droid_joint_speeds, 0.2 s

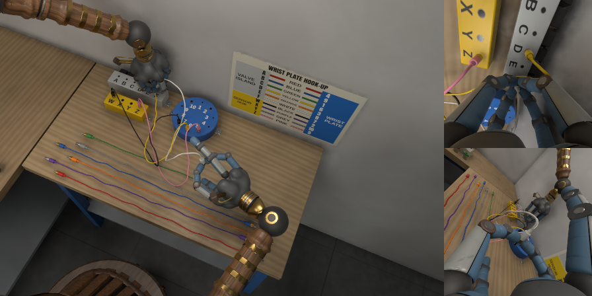R joints 78 14 -75 99 92 -85 13, 595 -81 191, 13 98 -18, 99 -13 0, 6, tips 0 -6 161, 116 0 177, 1 20 161, -116 0 177. L joints 35 89 -126 77 97 -48 -64, 788 266 78, 10 -6 -99, 25 97 -3, 7, tips 0 13 179, 13 0 179, -1 -14 179, -14 0 178. Torso joints 511. Base. Camera 214 -379 1243, 39 23 -89, 59 -81 5

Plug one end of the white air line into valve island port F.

[-0.01, 0.01, 0.00, -0.01, 0.01, 0.01, 0.00, 1.00, 0.000, 0.000, 0.000, 0.000, 0.000, 0.000, 0.000, 0.000, 0.000, 0.000, 0.000, 0.000, -0.02, -0.06, 0.00, -0.07, -0.02, 0.01, -0.03, 1.00, 0.000, 0.000, 0.000, 0.000, 0.000, 0.000, 0.000, 0.000, 0.000, 0.000, 0.000, 0.000, 0.000, 0.000, 0.000, 0.00]
